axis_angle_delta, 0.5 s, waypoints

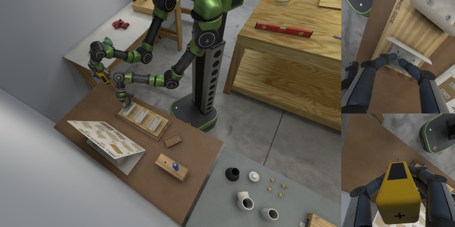R 664 -141 1094, -1 0 -100, -92 39 1, 35, tips 0 -26 144, 12 26 146, -12 27 146. L 610 34 924, 0 0 -100, 60 80 0, 42, tips 0 9 145, 12 -10 147, -12 -90 139. Base. Camera 565 839 1907, -16 -49 -86, -87 49 -11

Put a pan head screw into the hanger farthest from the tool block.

right position: 0.0 0.0 0.1; gripper: 2.0; thumb: 0.0 3.2 -1.3; index: 0.0 -2.9 -1.1; middle: 0.0 -2.8 -1.0
left position: 0.0 0.0 -0.7; rotation: -0.60 -0.80 0.01 0.1; gripper: 2.7; thumb: 0.0 -0.3 -0.1; index: 0.0 0.4 -0.2; middle: 0.0 0.0 0.1
base: 0.0 0.0 0.0
